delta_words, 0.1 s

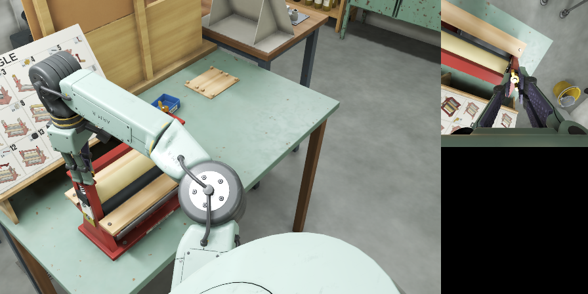R -292 655 639, -1 100 0, -26 0 -96, 13. Base. Camera 928, 0 67 74, 100 0 0

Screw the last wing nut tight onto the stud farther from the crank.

R left 1 tipaway 0 open 31 B500500500
